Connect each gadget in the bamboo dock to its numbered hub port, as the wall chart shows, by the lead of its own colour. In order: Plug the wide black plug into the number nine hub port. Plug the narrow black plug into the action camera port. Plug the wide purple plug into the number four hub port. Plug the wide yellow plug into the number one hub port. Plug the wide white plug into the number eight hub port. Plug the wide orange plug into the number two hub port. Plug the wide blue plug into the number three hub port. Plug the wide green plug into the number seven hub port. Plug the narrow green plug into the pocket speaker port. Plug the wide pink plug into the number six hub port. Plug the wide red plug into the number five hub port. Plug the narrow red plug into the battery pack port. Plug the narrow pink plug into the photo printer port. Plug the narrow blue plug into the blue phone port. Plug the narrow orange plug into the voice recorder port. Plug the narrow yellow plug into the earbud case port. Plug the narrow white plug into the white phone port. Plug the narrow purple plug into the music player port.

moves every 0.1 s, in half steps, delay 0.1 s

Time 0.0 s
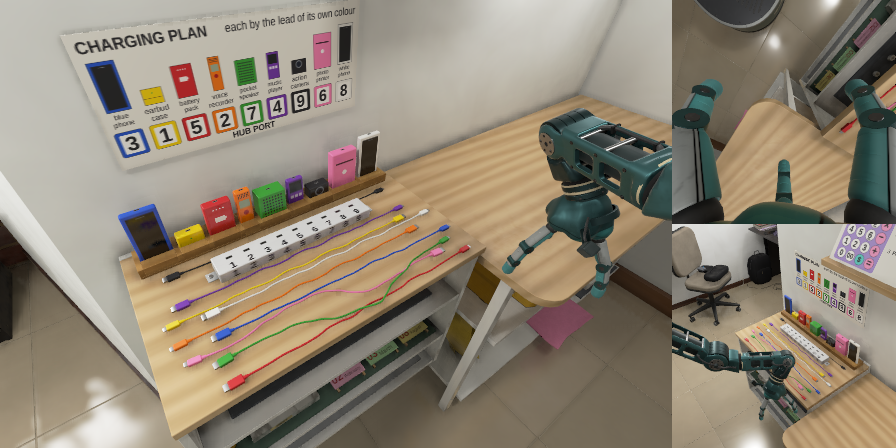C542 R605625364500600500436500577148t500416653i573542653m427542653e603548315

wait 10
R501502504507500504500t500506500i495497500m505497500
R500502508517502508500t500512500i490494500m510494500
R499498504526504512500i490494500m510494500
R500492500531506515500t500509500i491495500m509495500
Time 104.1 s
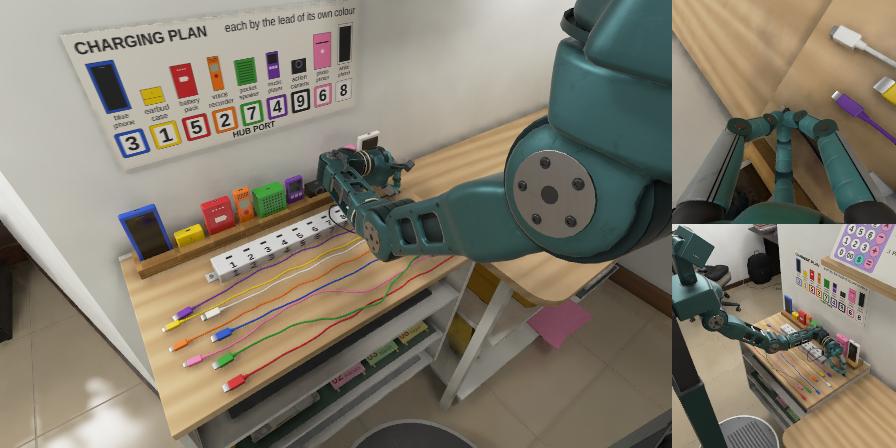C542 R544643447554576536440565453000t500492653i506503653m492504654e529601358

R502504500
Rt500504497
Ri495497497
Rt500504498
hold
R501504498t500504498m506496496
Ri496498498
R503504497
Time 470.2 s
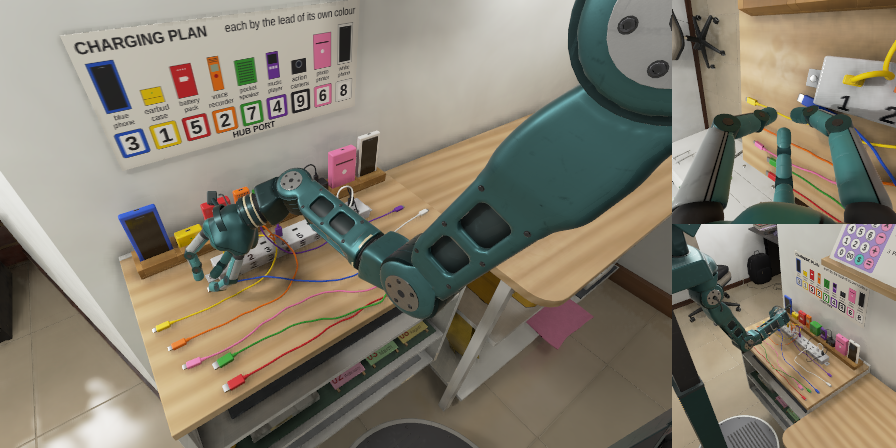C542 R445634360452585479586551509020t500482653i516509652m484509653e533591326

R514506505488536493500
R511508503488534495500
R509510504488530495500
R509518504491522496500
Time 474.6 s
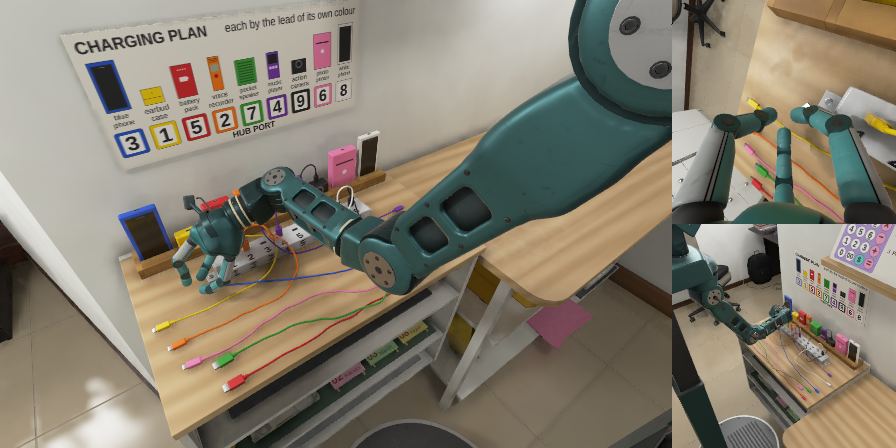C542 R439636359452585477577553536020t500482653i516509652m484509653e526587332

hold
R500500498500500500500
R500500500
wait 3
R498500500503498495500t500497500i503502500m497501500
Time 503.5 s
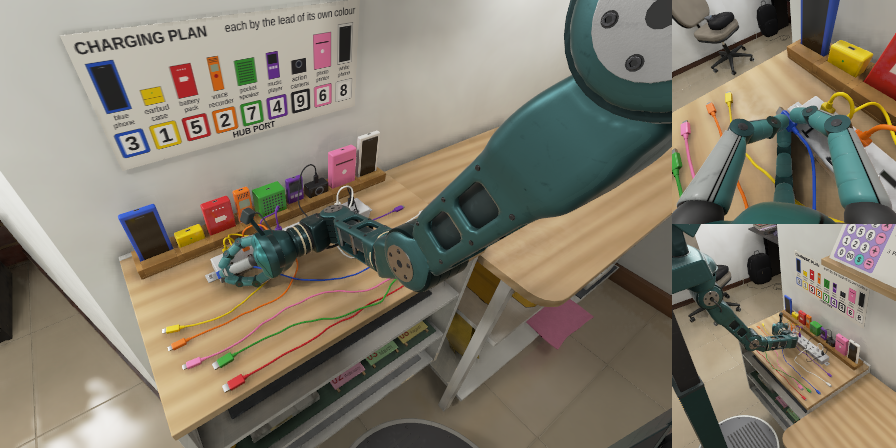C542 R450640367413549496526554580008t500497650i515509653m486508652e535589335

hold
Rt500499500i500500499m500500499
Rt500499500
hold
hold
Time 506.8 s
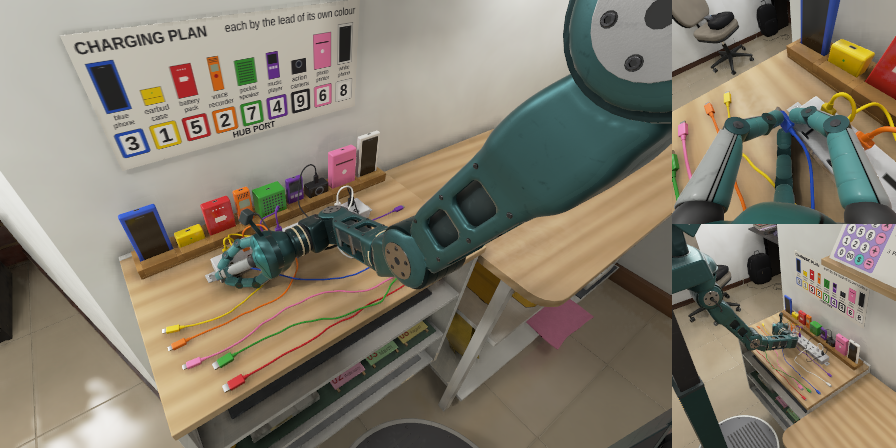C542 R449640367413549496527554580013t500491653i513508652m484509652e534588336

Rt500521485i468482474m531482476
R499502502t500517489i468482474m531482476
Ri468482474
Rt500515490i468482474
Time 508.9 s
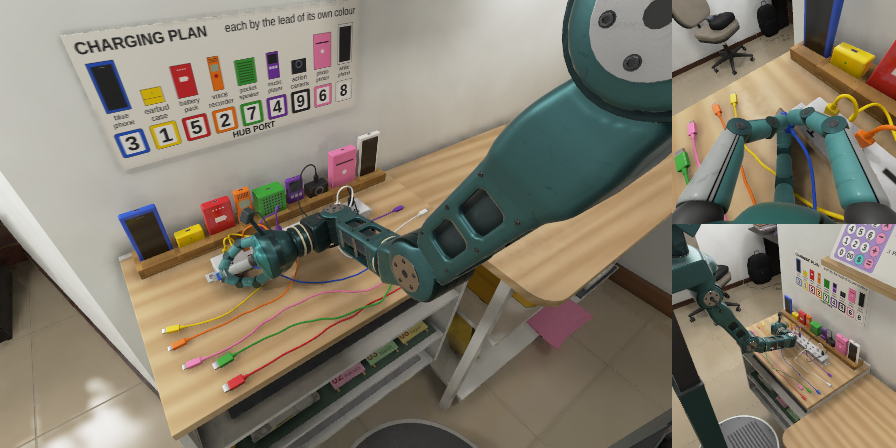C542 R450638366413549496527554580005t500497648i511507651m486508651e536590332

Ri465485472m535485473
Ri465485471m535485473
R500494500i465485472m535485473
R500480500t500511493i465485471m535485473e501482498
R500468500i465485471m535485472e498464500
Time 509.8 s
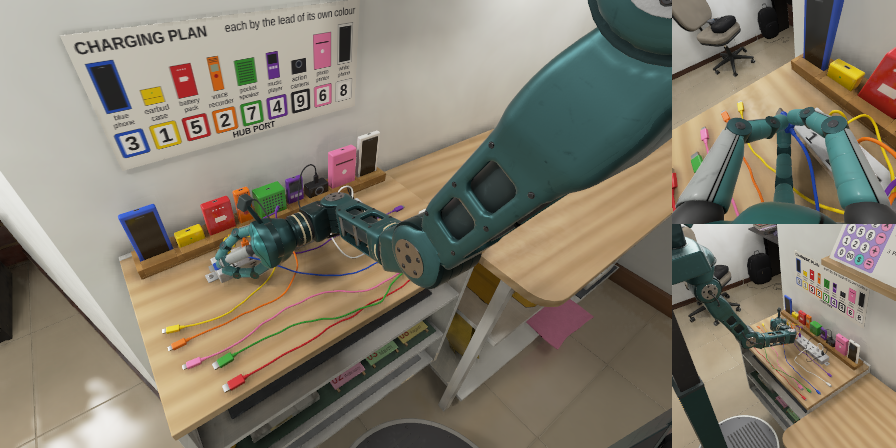C542 R450631366413549496527554580005t500497649i511507651m486508651e536583332

Ri465486471m535486473
Ri464486470m535486472
Ri464486471m535486473
R502496500502500500500i465486472m535487473
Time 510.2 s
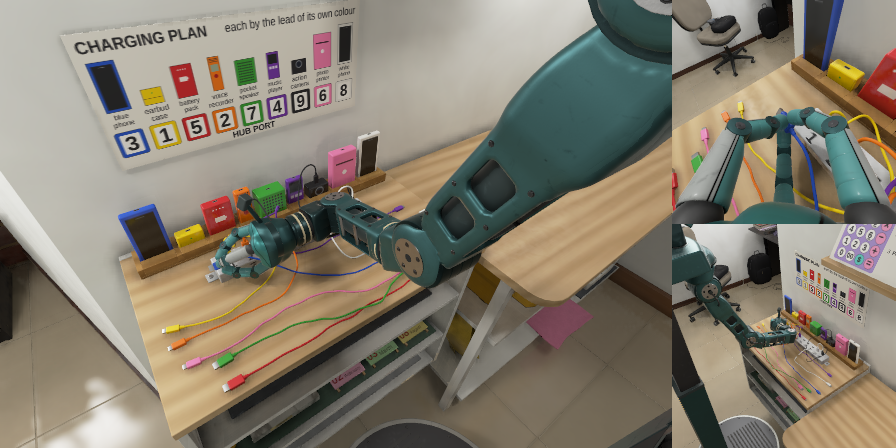C542 R450631366413549496527554580005t500497649i511507651m486508651e536583332

R503484497507496496500t500509495i465487472m535487473
R507472496513490493500i464486471m536487472
R513462495520484489500i464486471m536487472
R520456497529482484500i464487472m536487473
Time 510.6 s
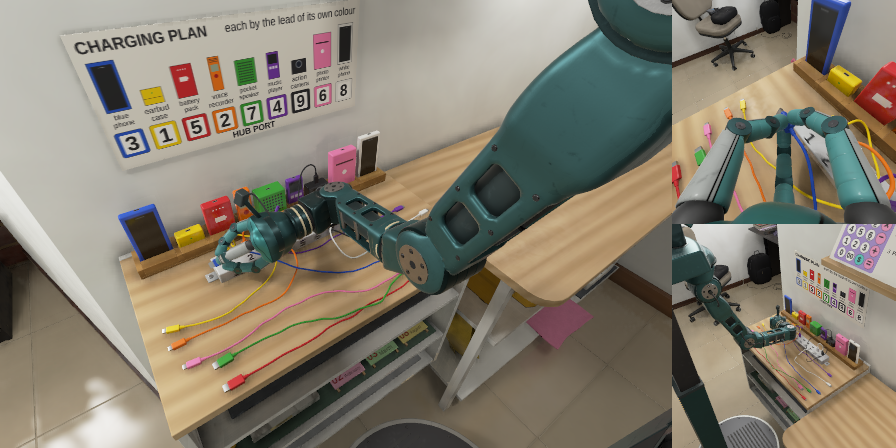C542 R452627365415553495524547585005t500497649i511507651m486508651e538584330

R525458502538480478500t500509495i465487472m535487473
R530466503545480474500i464487471m536487473
R533476506547480474500t500508495i464487471m536487472
R532486511549482473500i464487471m536487472
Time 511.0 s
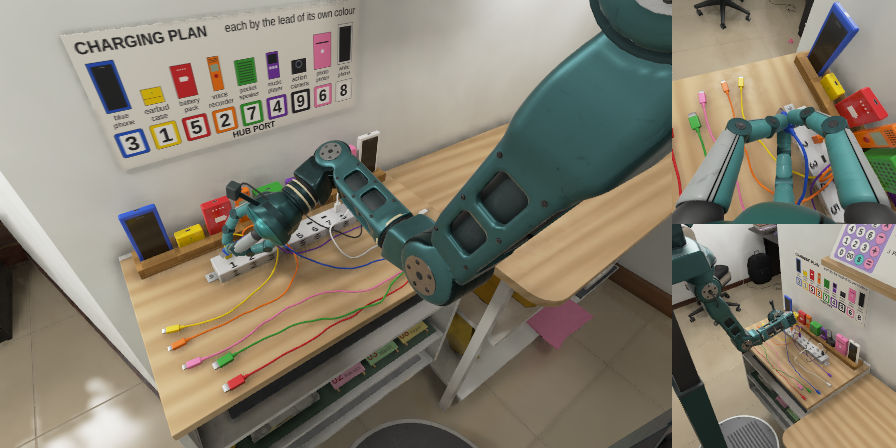C542 R458619365426567502517516597005t500497649i511507651m486508651e539585327

R528496511549484473500i464487471m536487472
R526504512547482474500t500508496i464487472m536488473
R522512513546482472500i464487472m536488473
R518520514546482470500t500507496i464487471m536488473
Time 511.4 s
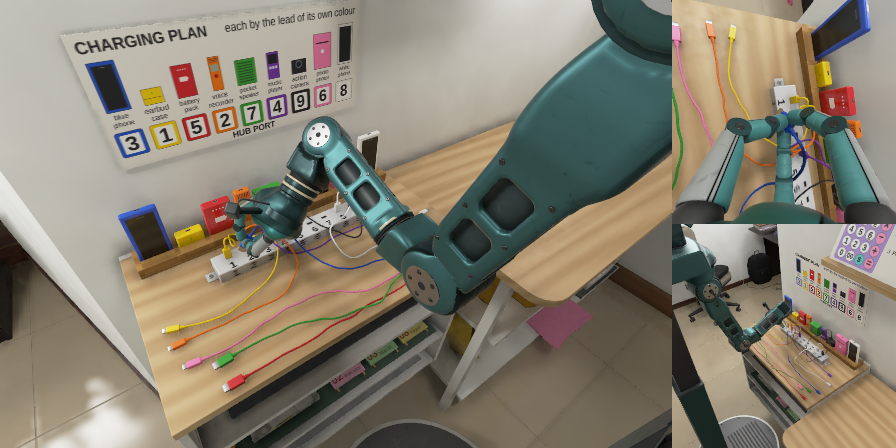C542 R465619369439577519503478597005t500496649i511507651m486508651e539586324

R514526515543480468500i464487471m536488472
R510530516541478467500i464487471m536488472
R507532519539476465500i464488471m536488472
R503532520533478467500i464488471m536488473
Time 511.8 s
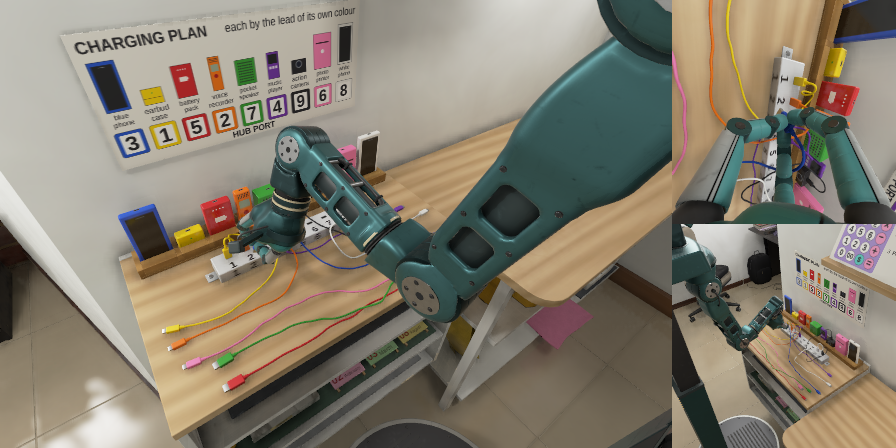C542 R468625372454581537479450584005t500496649i511507651m486508651e537586322

R497528521525482469500i464488471m536488473
R495522522520486472500t500506497i464488471m536488473
R493516522513492480500t500519487i469482475m530482477
R493512522507496488500
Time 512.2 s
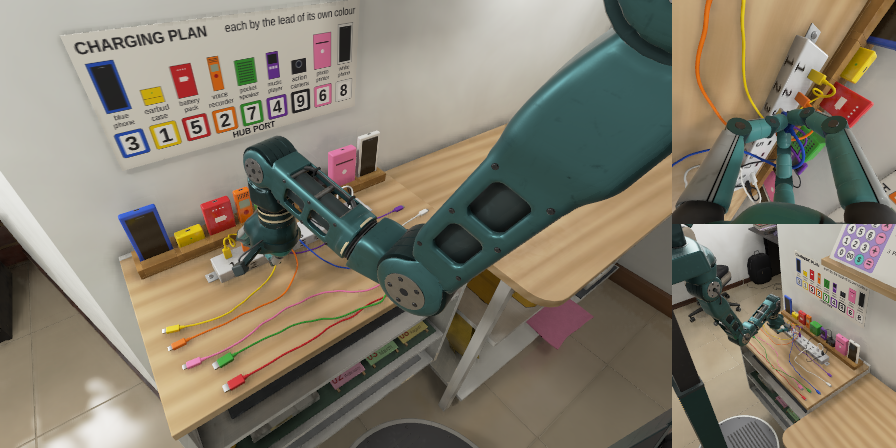C542 R468631378467582546457443570005t500496649i511507651m486508651e531584323

R492508525
R493504529t500515489
R493502529
R494500526
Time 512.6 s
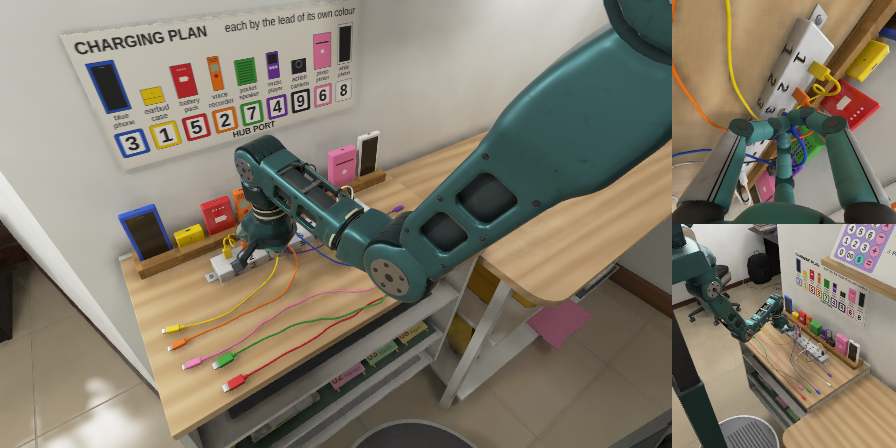C542 R466632383469582547454443568003t500500647i511507651m486508651e527582326

R495500522
R496500517
R499500513
R501500510
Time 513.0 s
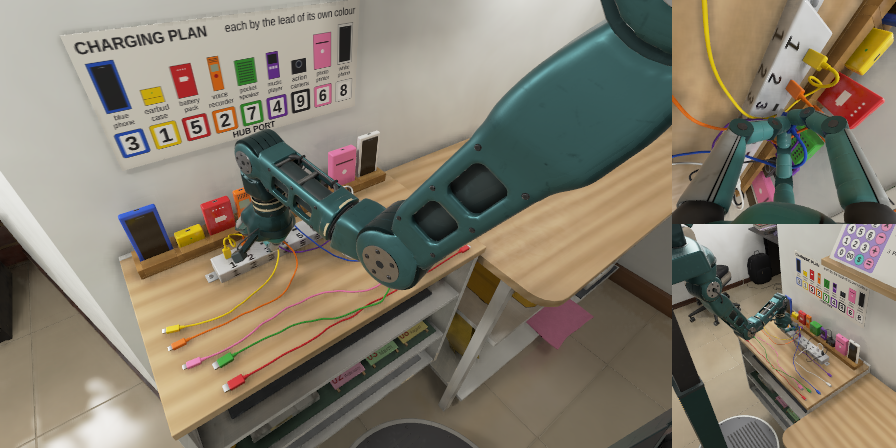C542 R465632388469582547454443568003t500500647i511507651m486508651e525580329

hold
hold
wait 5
R502506500
R501512498
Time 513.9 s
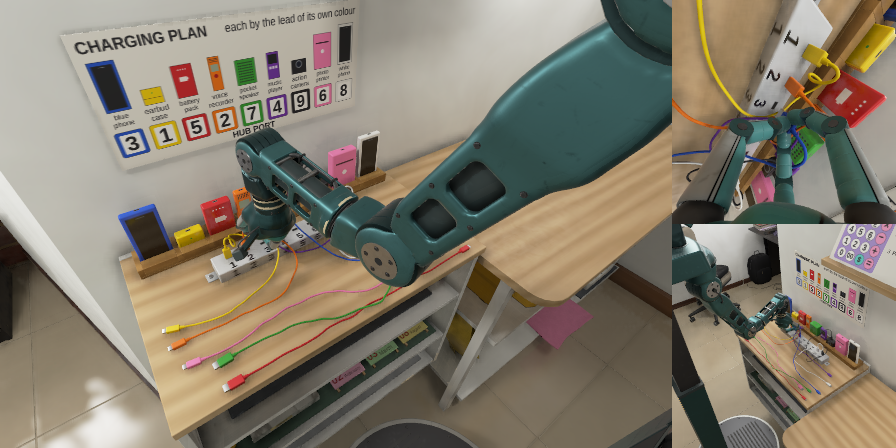C542 R465632389469582547454443568003t500500647i511507651m486508651e524580330

R501512498
R500510500
R500508500
R500508500
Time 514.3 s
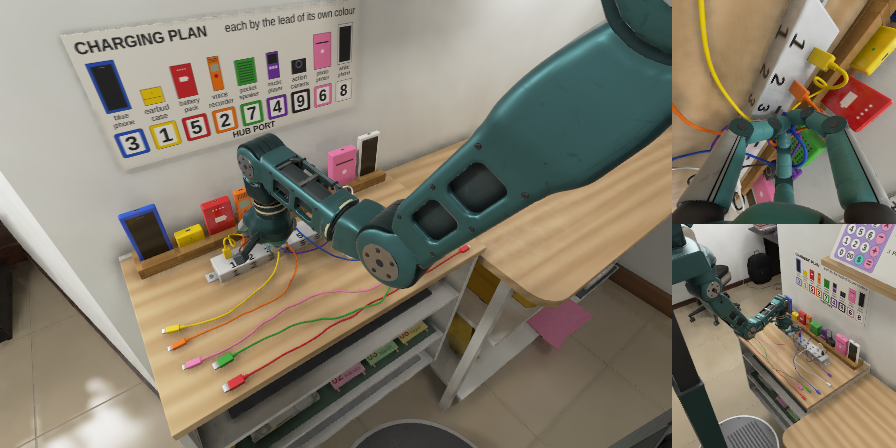C542 R465635389469582547454443568003t500500647i511507651m486508651e525580330

R500508500
R500508500
R500506500
R500506500
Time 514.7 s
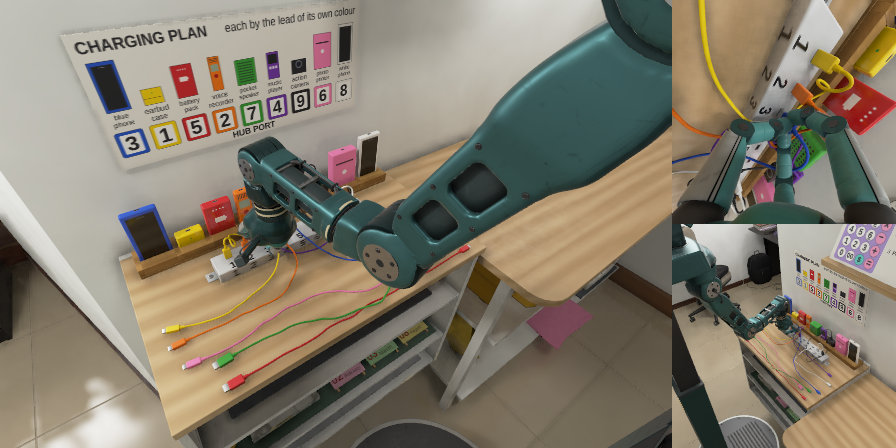C542 R465636388469582548454443568005t500502646i511507651m486508651e525580330

Rt500512491
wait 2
R501488498t500509494i472484479m528484481
R501474487t500507495i474485482m525486483
R507474461t500506496i476486484m523487485
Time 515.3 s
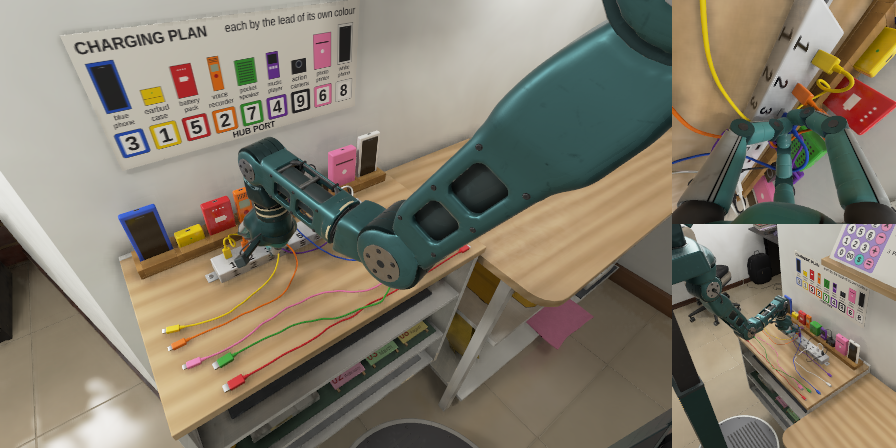C542 R466634388469582548454443568005t500502646i511507651m486508651e525581329

R512482435497502505500t500505497i478487485m522487486
R504474429487510520500t500504497i478488486m521488487
R493464440473516534500t500504498i479488487m520488488
R482468455462518537500t500503498i480488487m520489488
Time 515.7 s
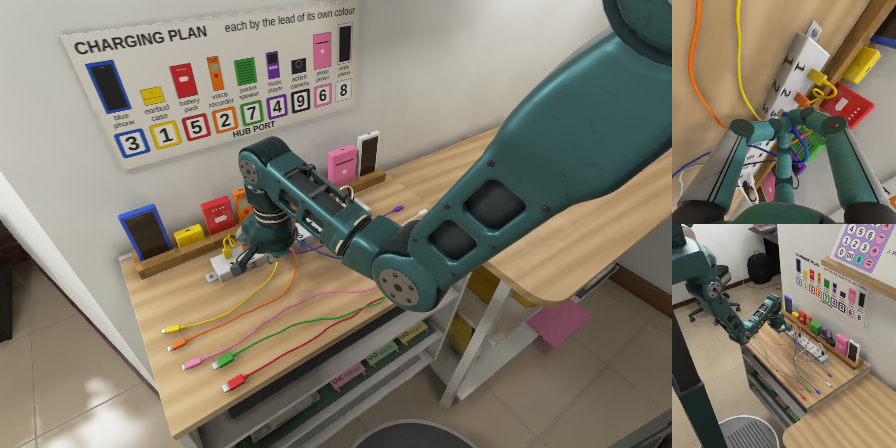C542 R467630376465582545460444572005t500502646i512507652m486508651e531584323

R478478469458518536500m519489489
R476484477453518533500
R477490481452518529500i481489488
R480496485451516527500
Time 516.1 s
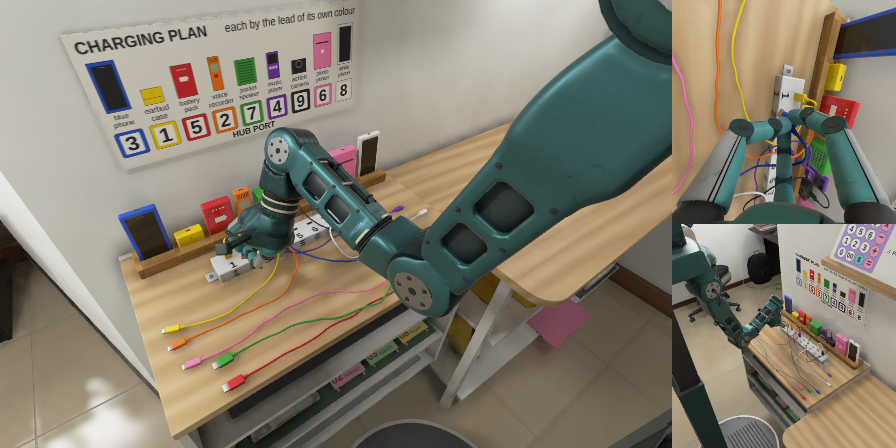C542 R462624368449582526484462591004t500501646i512507652m486508652e535585323

R482502488451516527500t500503498
R486506493451520527500
R487510497453522526500m518489489
R487514499455522524500
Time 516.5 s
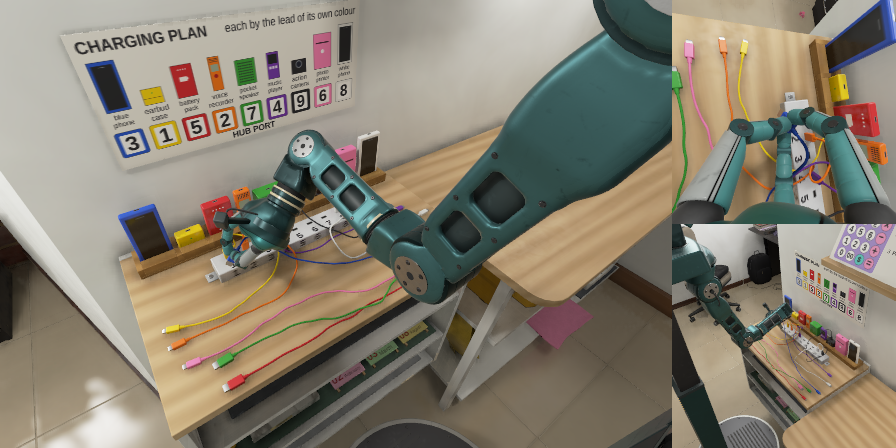C542 R457624364435576504502496600004t500501646i512507652m486508652e536584327

R487516499455524524500
R490518502457526525500
R493522504460526523500
R493522506468524519500
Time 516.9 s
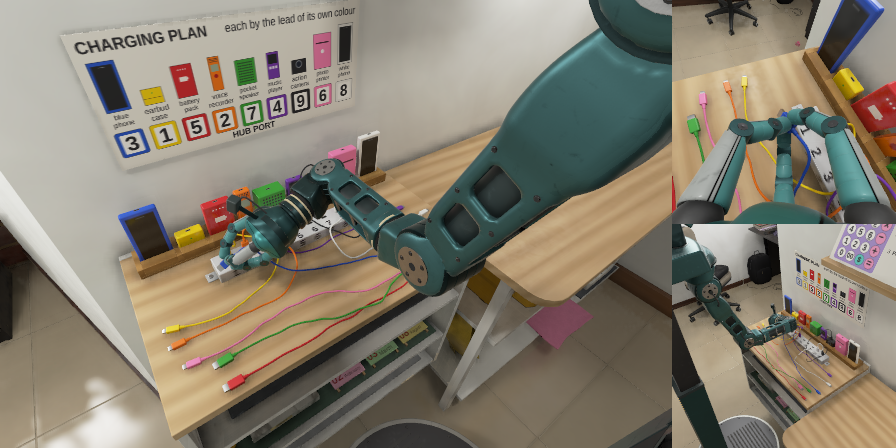C542 R454627364421562494517532593004t500501646i512507652m486508652e537584330

R493518506475520515500
R495514505484516510500
R498510507489510507500
R499506502495506503500
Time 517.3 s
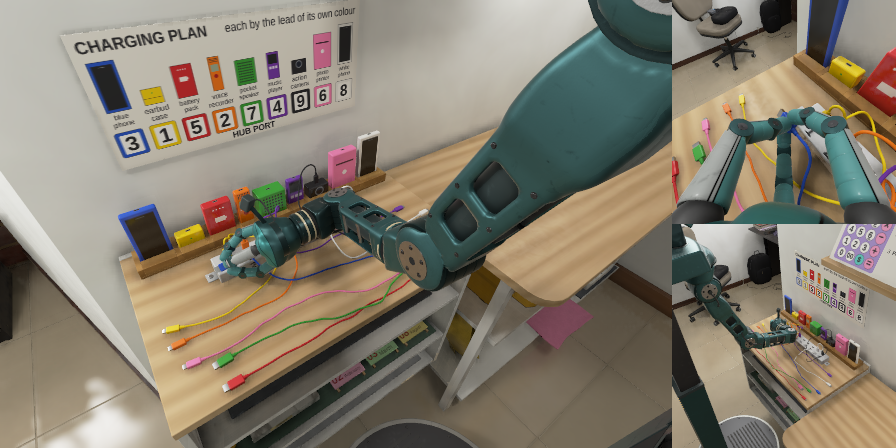C542 R453631365414551495526552581004t500501646i512507652m486508652e538583331

hold
hold
R502500500
R502502500
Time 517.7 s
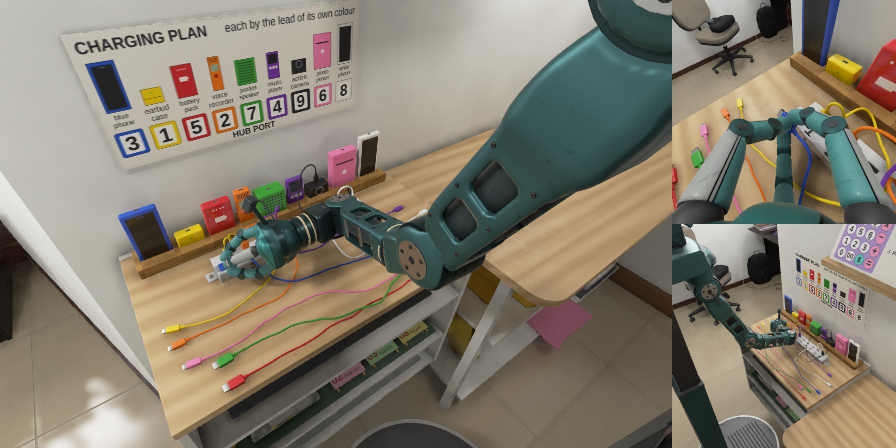C542 R453632366413549496527554579004t500501646i512507652m486508652e538583331

R500510500e499508502
R498522500e499520502
R500526500e500528500
R500520500e500524500
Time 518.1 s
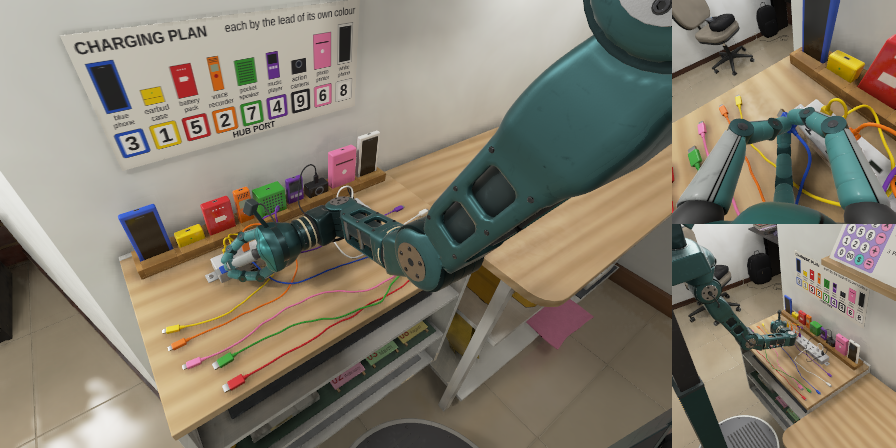C542 R453634366413549496527554579004t500501646i512507652m486508652e537585331

Re500510500
hold
hold
Rm518489489
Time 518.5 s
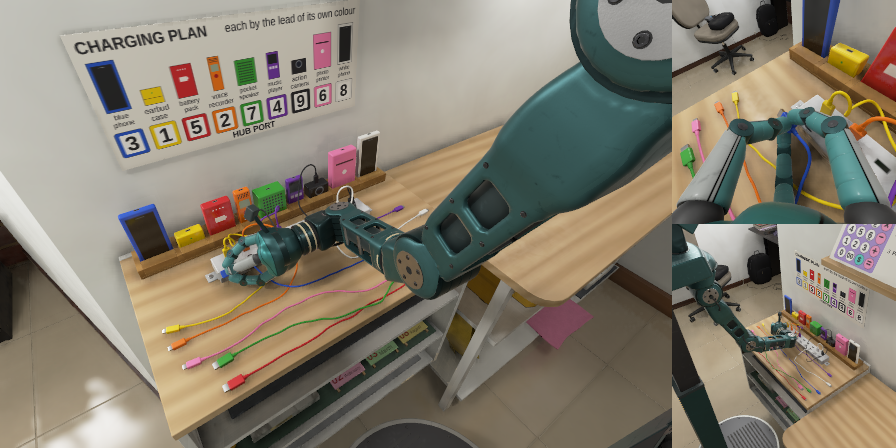C542 R453637366413549496527554579004t500501646i512507652m486508652e538588331

Rm518489489
R499502502m518489489
R497504505500498502500m518489489
R495508505m518489489
R495508505m518489489
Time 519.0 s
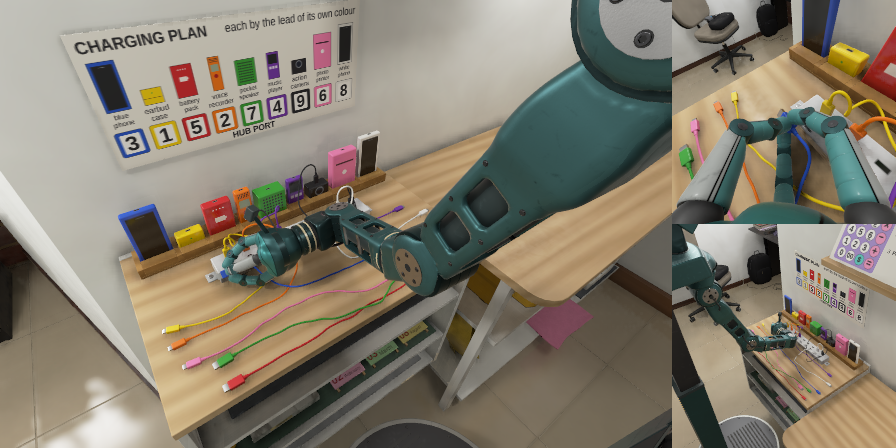C542 R452637366413549496527554580004t500501646i512507652m486508652e537587333

R497506505m518489489
Rm518489489
Rm518489489
Rm518489489
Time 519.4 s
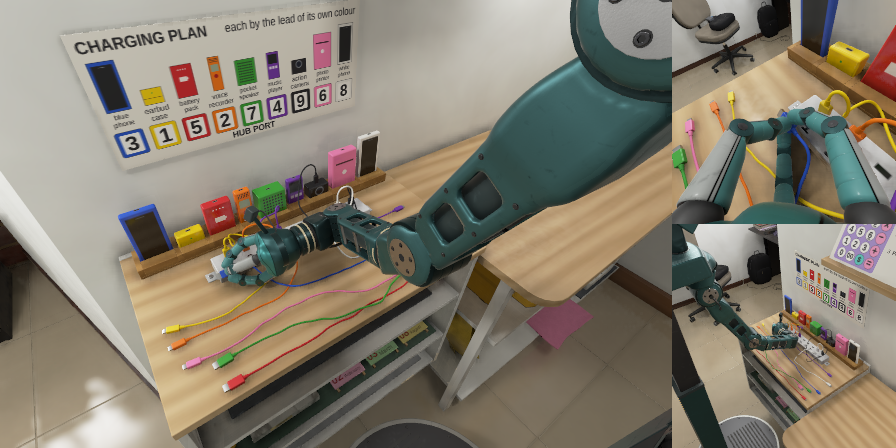C542 R452638367413549496526554580004t500501646i512507652m486508652e535586335

Rm518489489
Rm518489489
Rm518489489
R498502500m518489489
R499504502m518489489
R499504502m518489489
R499504502m518489489
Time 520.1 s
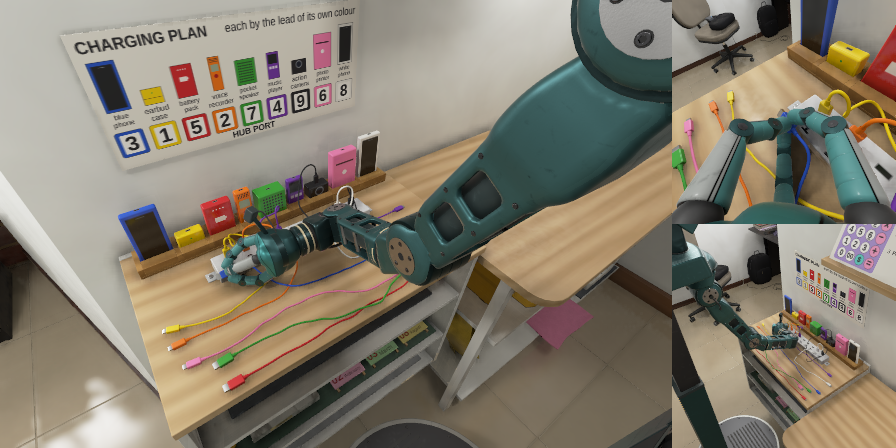C542 R451639367413549496526554580004t500501646i512507652m486508652e535586336

R497502503m518489489
R499502502m518489489
R499502502m518489489
Rm518489489
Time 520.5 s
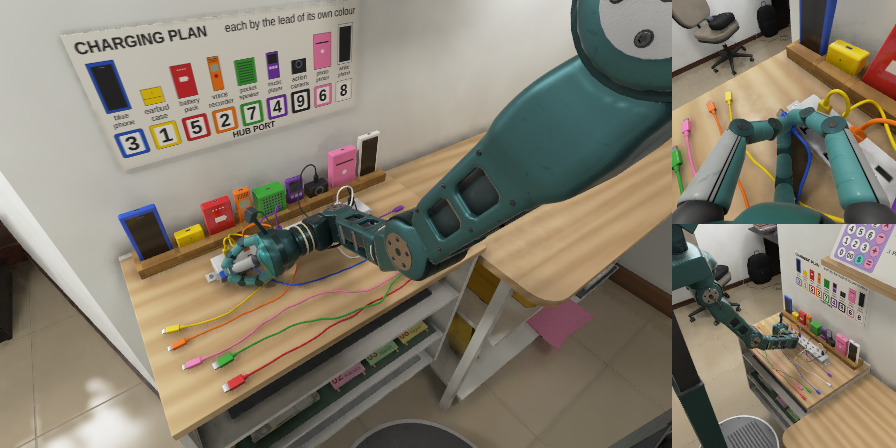C542 R451640368413549496526554580004t500501646i512507652m486508652e534585337

Rm518489489
Rm518489489
Rm518489489
Rt500502499i488493494m511493494
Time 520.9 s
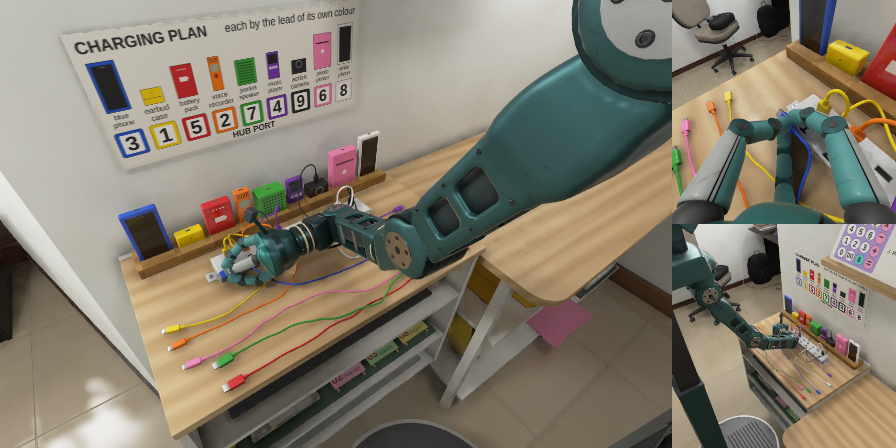C542 R451640368413549496526554580004t500501646i512507652m486508652e534585337

R499502502t500501500i498499499m502499499
R499504502t500499500i501500500m499500500
R497504503t500498500m499501500
hold
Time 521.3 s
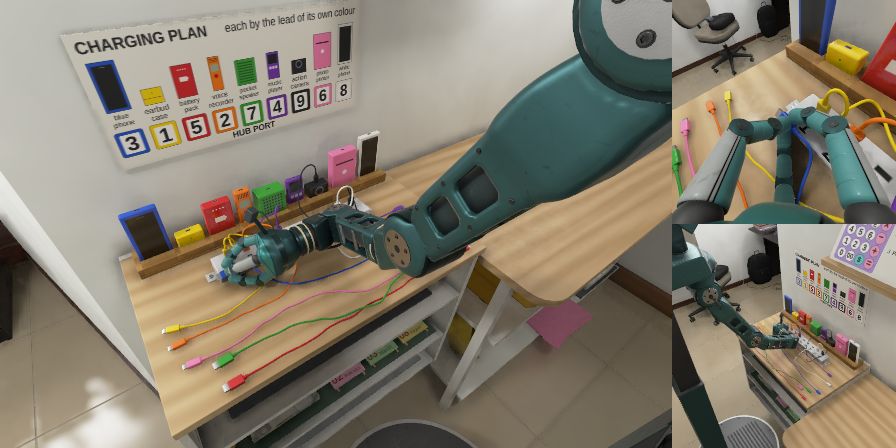C542 R451640368413548495526554580006t500500647i513508653m484509652e534585338

R497506503
R497506503i500500499
hold
R495504503
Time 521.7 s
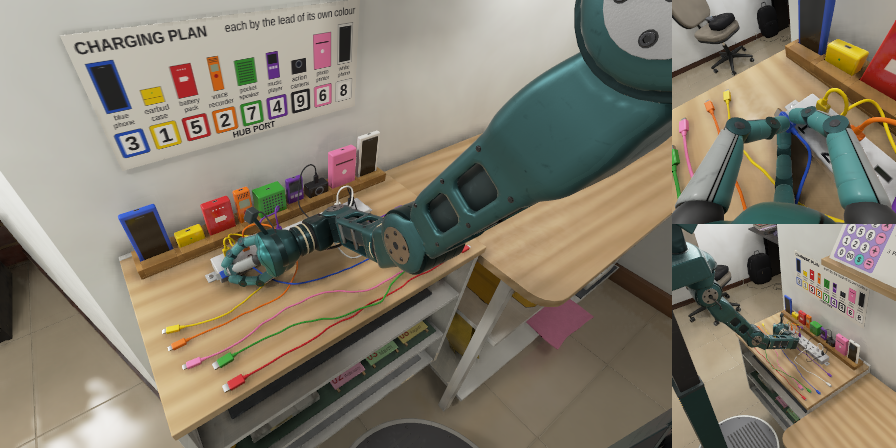C542 R451640368412548495526554580008t500499646i514508652m483510652e533584339

Rm501499499
Rt500501500i499499499
hold
Ri498499500
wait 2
R497504503t500498501i501500500m499501500
R496504501
R496502501i502501500m498501500
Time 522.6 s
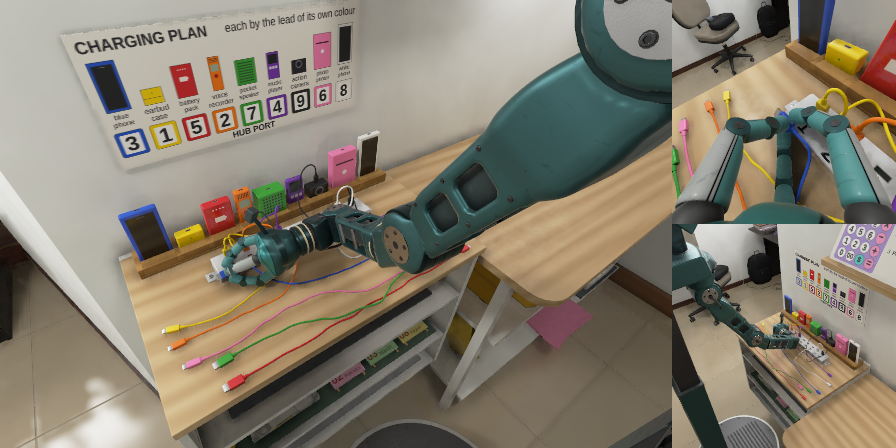C542 R451640369413548495526554580009t500498647i514508653m483510652e533584339

Ri501501499
R498500499t500499500m501500500
hold
Rt500499500m502499500
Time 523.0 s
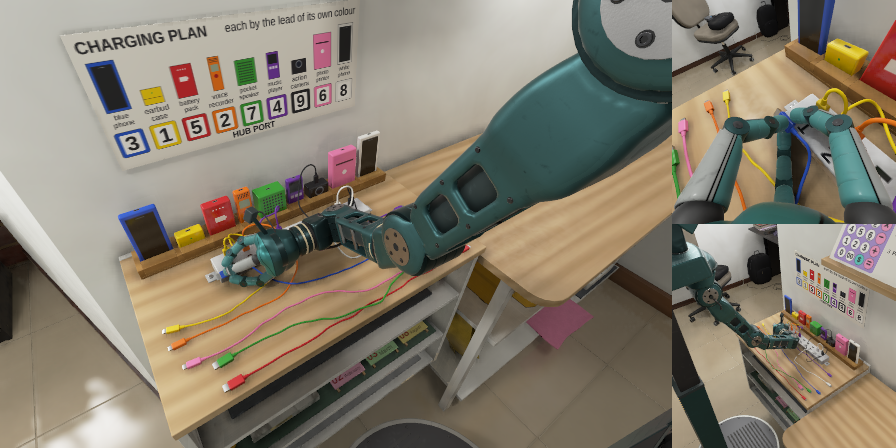C542 R451640368413549496526554580011t500496647i515509652m483510652e534585338

Rt500499500i499500501m503498500
Rm503498500
hold
hold
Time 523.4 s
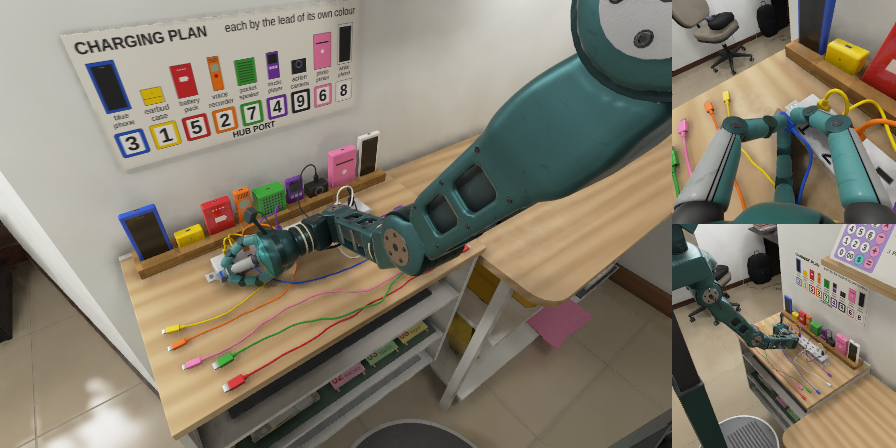C542 R451640368413549496526554580010t500495647i515509653m484509652e534585338

Rt500491505i498499499
Rt500493504i495497497m504498498
hold
Rt500500501i495497498
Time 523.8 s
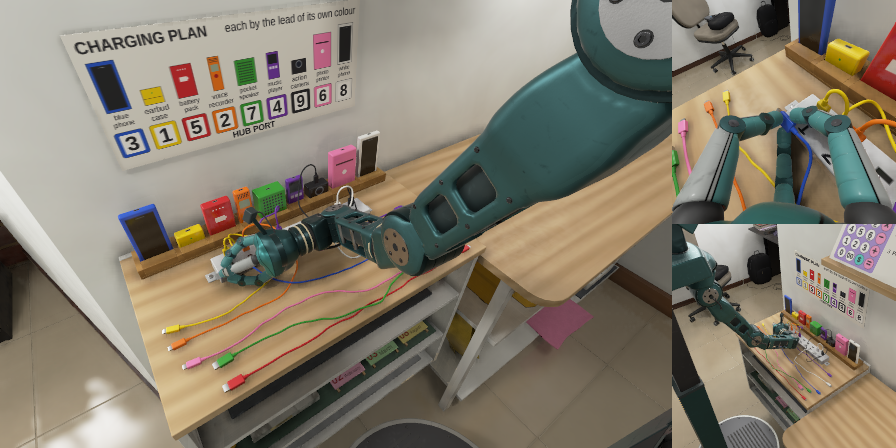C542 R451640368413549496526554580013t500489651i514508652m485509652e534585338

Rt500502500i495497498m505497498
Rt500502499i494497497m506497497
Rt500502499i493496497m507496497
Rt500504498i490494495m510494495
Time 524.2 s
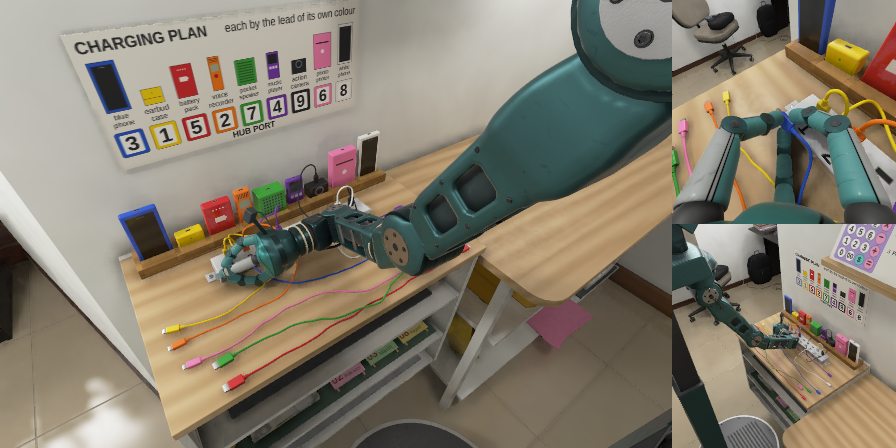C542 R451640368413549496526554580012t500490651i513508652m485509652e534585338

Rt500513492i478487486m522487486
Rt500521486i469482476m531482476
Rt500517488i469482475m531482475
Rt500513492m532482475
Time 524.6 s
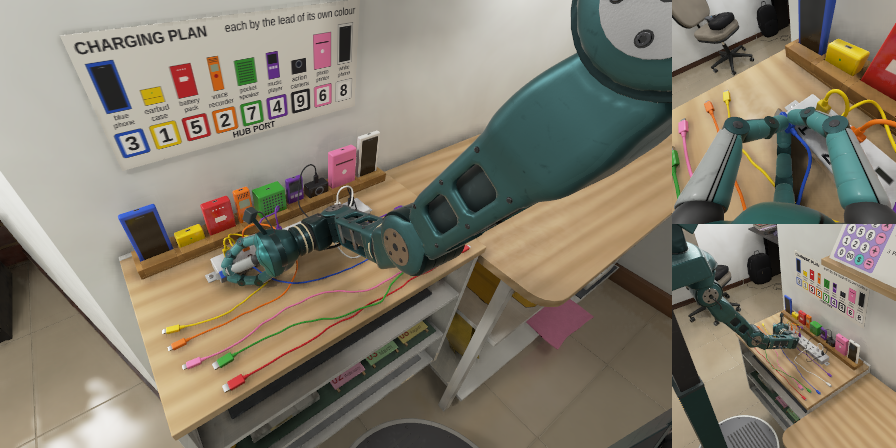C542 R451640368413549495526554580005t500498646i512507651m486508651e534585338

R500500500t500511493
R501498498i469483475
R503494497t500510493i469483474m532482474
R505492495
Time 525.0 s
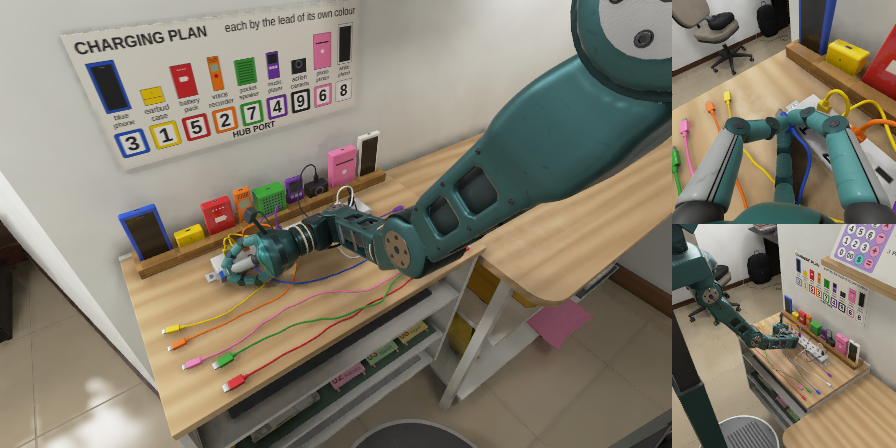C542 R451640368413549496526554580004t500498646i512507651m486508651e534585337

R504492493i469484474m532483474
R504492493t500510494i468484474m533483474
Rt500509494i468484474m533483474
Ri468484474m533483474
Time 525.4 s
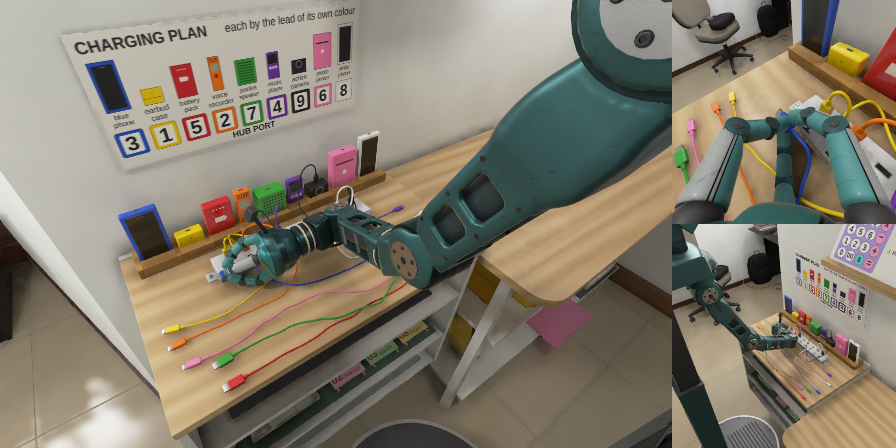C542 R452638367413549496526554580004t500498646i512507651m486508651e536587334

Ri468484474m533484474
Ri468485474m533484474
Rt500509495i468485474m533484474
Ri467485474m534484473
Rt500508495i467485474m534484473
